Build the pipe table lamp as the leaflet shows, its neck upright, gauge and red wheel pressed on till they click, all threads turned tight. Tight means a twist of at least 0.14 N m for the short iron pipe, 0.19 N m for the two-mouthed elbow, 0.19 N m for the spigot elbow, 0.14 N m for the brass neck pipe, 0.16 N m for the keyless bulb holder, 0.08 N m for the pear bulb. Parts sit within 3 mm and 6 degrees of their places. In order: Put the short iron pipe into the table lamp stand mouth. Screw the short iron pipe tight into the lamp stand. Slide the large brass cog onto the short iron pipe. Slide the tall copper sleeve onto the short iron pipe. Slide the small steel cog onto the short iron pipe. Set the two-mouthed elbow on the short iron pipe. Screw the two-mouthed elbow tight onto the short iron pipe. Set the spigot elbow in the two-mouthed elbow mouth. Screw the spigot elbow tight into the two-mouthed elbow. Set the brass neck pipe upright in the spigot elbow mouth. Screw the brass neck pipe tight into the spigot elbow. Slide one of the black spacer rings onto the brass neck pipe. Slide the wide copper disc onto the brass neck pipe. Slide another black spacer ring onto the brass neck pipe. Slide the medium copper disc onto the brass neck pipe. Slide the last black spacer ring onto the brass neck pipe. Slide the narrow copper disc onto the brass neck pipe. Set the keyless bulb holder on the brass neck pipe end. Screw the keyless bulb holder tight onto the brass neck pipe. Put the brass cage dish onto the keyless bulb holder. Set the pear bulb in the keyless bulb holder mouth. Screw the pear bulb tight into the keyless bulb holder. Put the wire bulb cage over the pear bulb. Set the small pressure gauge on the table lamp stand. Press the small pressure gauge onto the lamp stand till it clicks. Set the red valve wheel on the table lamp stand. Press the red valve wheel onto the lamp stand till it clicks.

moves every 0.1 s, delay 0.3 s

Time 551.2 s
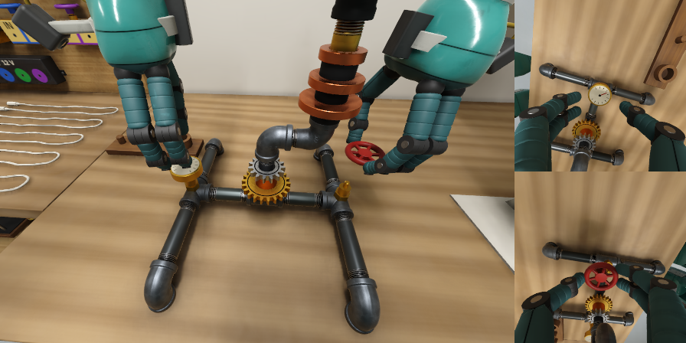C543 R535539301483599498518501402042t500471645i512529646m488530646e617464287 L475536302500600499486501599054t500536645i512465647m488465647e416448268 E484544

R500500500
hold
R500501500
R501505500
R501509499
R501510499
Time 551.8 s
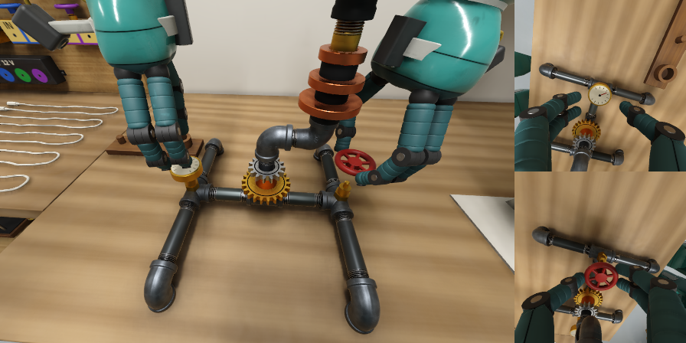C543 R532539298482598497525501403042t500471645i512529646m488530646e614466289 L475536302500600499486501599054t500536645i512465647m488465647e416448268 E484544

R501508499
R501504500
hold
R500500500
hold
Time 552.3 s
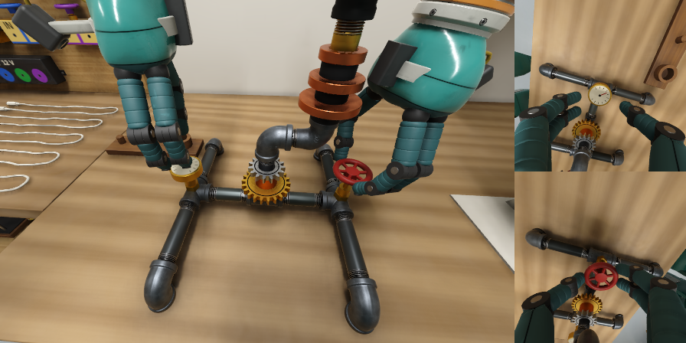C543 R532543298482598497525501403042t500471645i512529646m488530646e615468289 L475536302500600499486501599054t500536645i512465647m488465647e416448268 E484544

R500501500499500501500
R500503499
R500505499499499500500
R500507500
R500507500
R500504500
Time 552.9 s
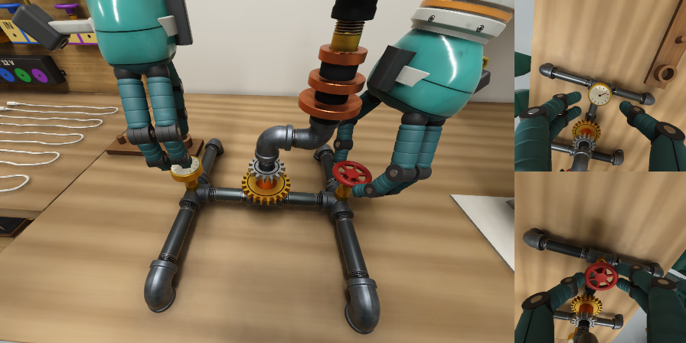C543 R532544298481598496525501403042t500471645i512529646m488530646e615468289 L475536302500600499486501599054t500536645i512465647m488465647e416448268 E484544

hold
hold
Rt500505499i500496499m500495499
Rt500501500i500499500m500499500
Rt500499500i500502500m500502500
Rt500498500i500502500m500502500
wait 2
R500499500
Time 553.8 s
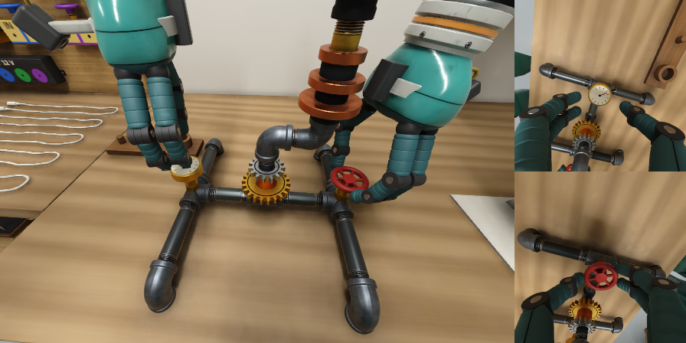C543 R532547298482598495526500403044t500469646i512530647m488531647e614470289 L475536302500600499486501599054t500536645i512465647m488465647e416448268 E484544

R500497500m500499500e500495500
R500497500t500505500i500495500m500495500e500494500
hold
Rt500501500i500495500m500499500
Rt500508498i500495499m500495499
Rt500523493i500485496m500484496
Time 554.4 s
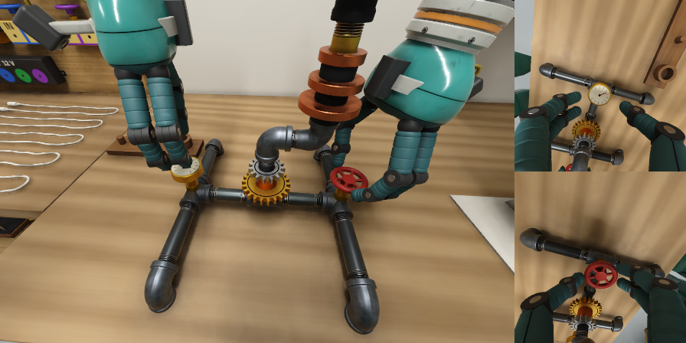C543 R533546298482598495526500403044t500469646i512530647m488531647e614469289 L475536302500600499486501599054t500536645i512465647m488465647e416448268 E484544

Rt500535484i500475491m500474491
R500501500t500536483i500472490m500471490
R500503500t500536483i500470489m500470490
R500506500
R500508499
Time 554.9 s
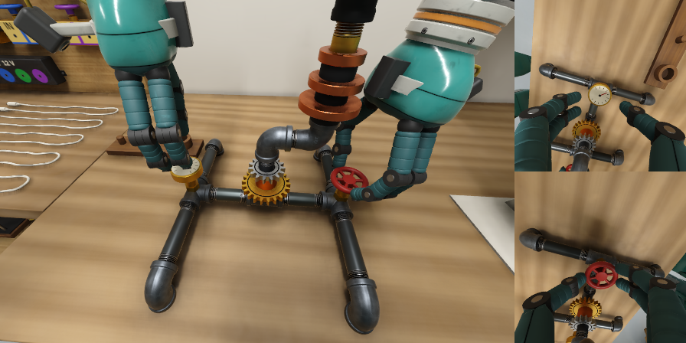C543 R533546298482598495526500403039t500472645i512528647m488530646e614469289 L475536302500600499486501599054t500536645i512465647m488465647e416448268 E484544

R500509499
R500511499
R500511499500500500500
hold
hold
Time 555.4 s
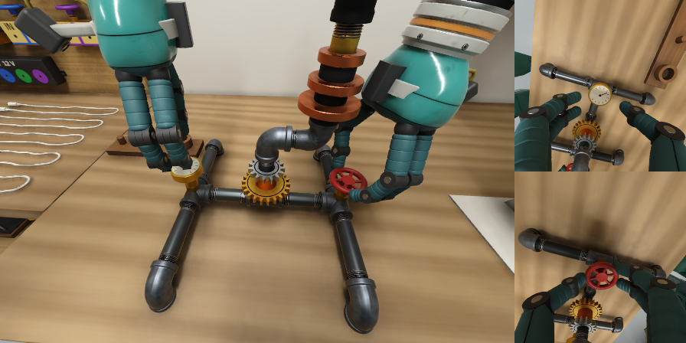C543 R532547298481598495526500403039t500473645i512528646m488530646e614469289 L475537302500600499486501599054t500536645i512465647m488465647e416449268 E484544

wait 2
R500512499
R500514499
hold
Ri500480493
Rt500522491i500489497m500478493
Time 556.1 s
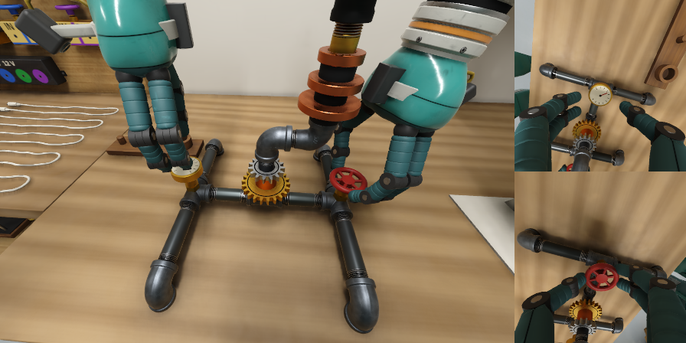C543 R533548298481598495526500403039t500473645i512528646m488530646e614470289 L475537302500600499486501599054t500536645i512465647m488465647e416449268 E484544

Rt500513495i500495500m500483495
Rt500508498i500499501m500488497
Rt500502500i500503502m500493499
Rt500499500i500505502m500496499
Rt500498501i500505502m500496500
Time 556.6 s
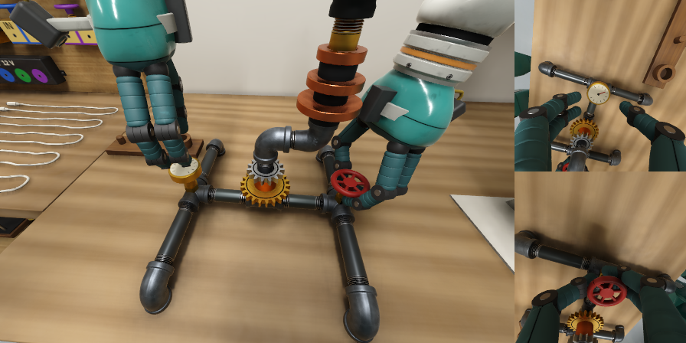C543 R533552298481598495526500404012t500487642i512510642m488521645e614472289 L475536303500600500486500599054t500536645i512465647m488465647e416448268 E484544

Rt500498501i500505502m500496499
Rt500498501i500504501m500496499
Ri500501500m500497499
Rt500501499i500498499m500498499
Rt500501499i500498499m500499499
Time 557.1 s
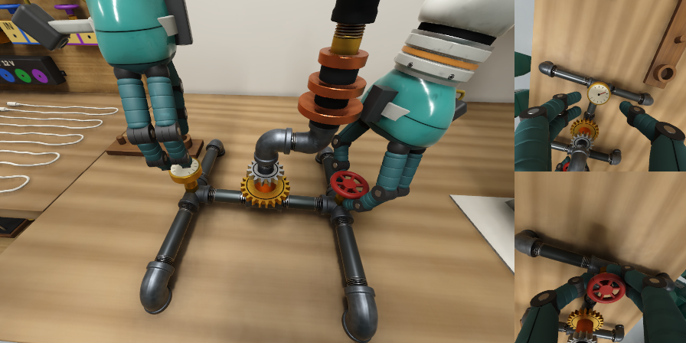C543 R533552297481598496526501404023t500481644i512518645m488526648e614472289 L475536302500600499486501599054t500536645i512465647m488465647e416448268 E484544

Rt500499499i500500499m500500499
Rt500497500i500501500m500501500
Rt500494500i500505499m500503499
Rt500485501i500516500m500511499
Rt500481501i500523499m500516498
Ri500522499m500515498
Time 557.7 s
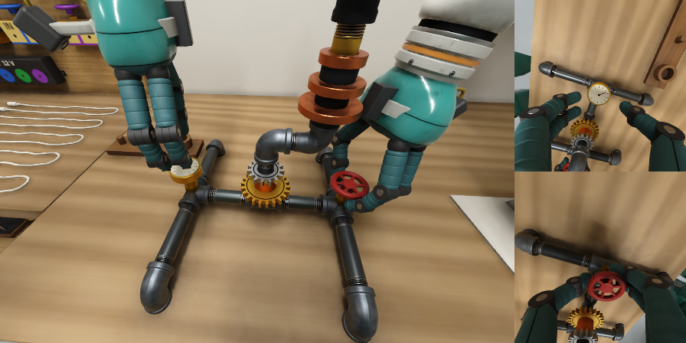C543 R532551298481598496526501404029t500479644i512521646m488530648e614472289 L475536302500600499486501599054t500536645i512465647m488465647e416448268 E484544

Ri500509500m500504499
Ri500500501m500497500
Ri500496501m500495501
R500498500t500499500
R500489500
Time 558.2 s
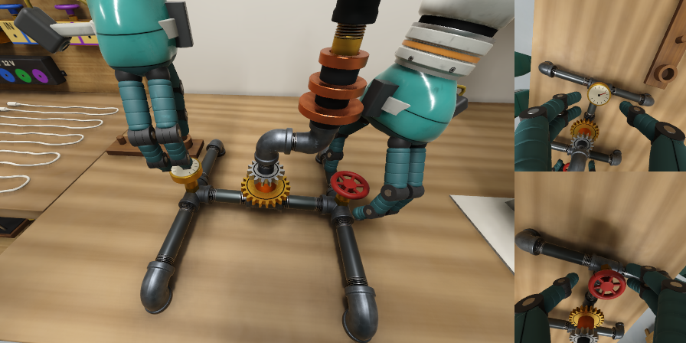C543 R532551298481598495526501403069t500459645i512545645m488546646e614472289 L475536302500600499486501599054t500536645i512465647m488465647e416449268 E484544

R500483500m500499500
R500489500
R500496500
hold
R500500500
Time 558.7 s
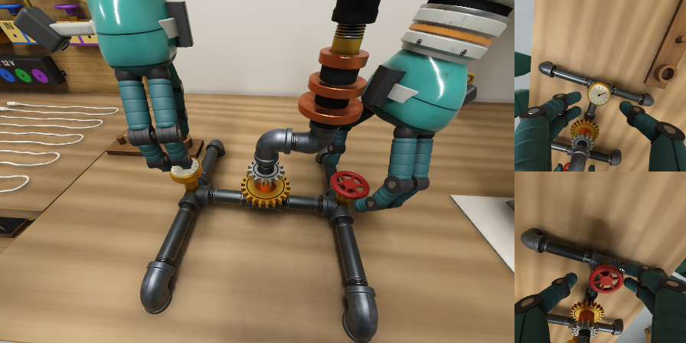C543 R532547298481598495526500403066t500458645i512541646m488542647e614469289 L475536302500600499486501599054t500536645i512465647m488465647e416448268 E484544

Rt500502500i500498500m500498500
Rt500510500i500490500m500490500
Rt500512500i500488500m500488500
Rt500512500i500488500m500488500
Rt500503499i500498499m500496499
Rt500512496i500490497m500488497
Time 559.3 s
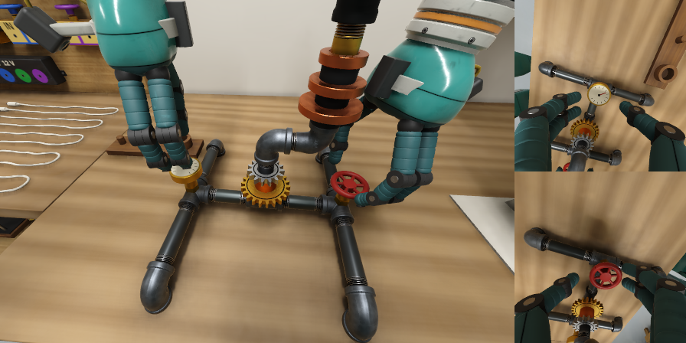C543 R532546298481598495526500403056t500464645i512536647m488537647e614469289 L475536302500600499486501599054t500536645i512465647m488465647e416448268 E484544

Rt500523491i500480494m500478494
Rt500529487i500474492m500472492
Rt500525489m500473492
Rt500524490i500471491m500472492
Rt500525489i500471491
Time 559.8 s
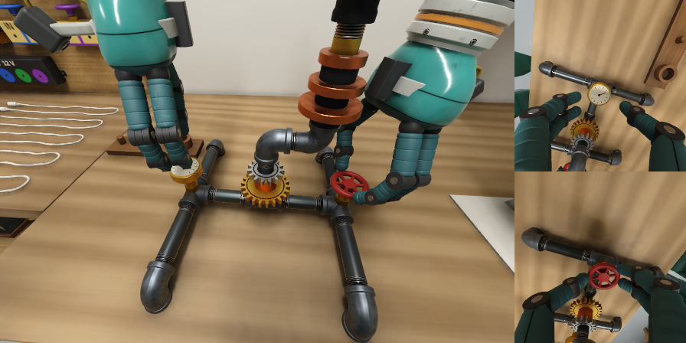C543 R533546297481598495526500404037t500478642i512531646m488532646e614469289 L475536302500600499486501599054t500536645i512465647m488465647e416449268 E484544

R499504503t500525488m500472491
R499508503t500524488i500472491m500473491
R499511503t500521490i500474492m500475492
R499514503t500519491i500476493m500477493
R499517503t500518493i500477494m500478494
R499520503t500519492i500476493m500477494
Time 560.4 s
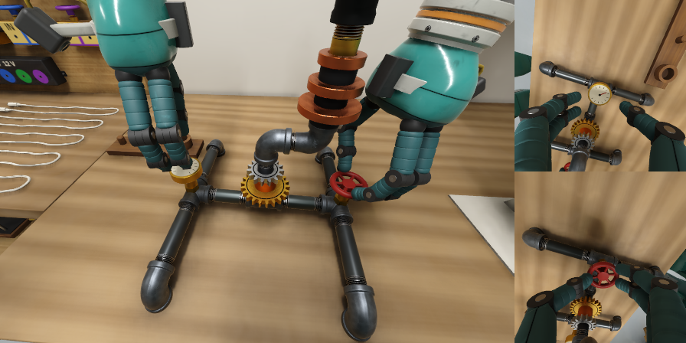C543 R533546297481598495526500404030t500481642i512529646m488529646e615469289 L475536302500600499486501599054t500536645i512465647m488465647e416449268 E484544

R500501502500500500500t500521491i500474492m500475493 L500501502
Ri500473492 L499490504502500501500
R499502503
L500492501
hold
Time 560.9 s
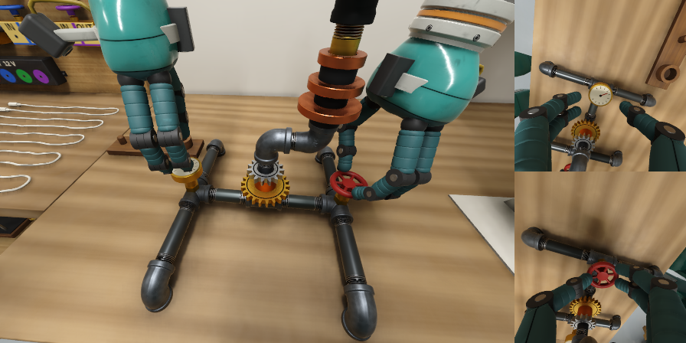C543 R533545297481598494526499404030t500481642i512528646m488528646e615469289 L475537302500600499485501599054t500536645i512465647m488465647e416449268 E484544

Rt500521491i500476493m500477493
R499500504t500517493i500479494m500480494
R499498504t500516494i500480495m500481495
R499497504502500501500t500512496i500483496m500484496
Rt500501500i500493499m500494498
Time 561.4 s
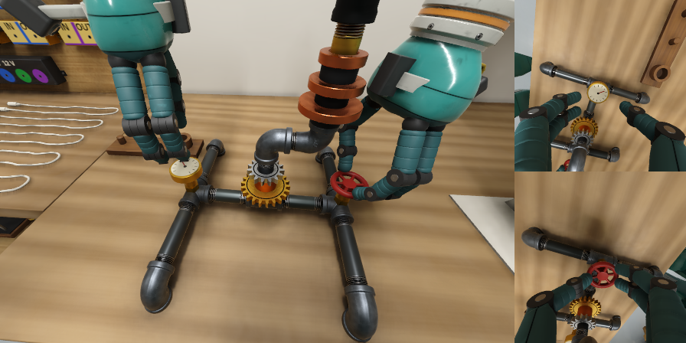C543 R533545297481598494526499404030t500480643i512528646m488528646e615469289 L475534303499600501485499599054t500536645i512465647m488465647e416447267 E484544

Rt500488502i500502500m500503500
Rt500485502i500505500m500505500
Rt500486502m500506500
Rt500494501i500503500
Rm500502500
Rm500499500
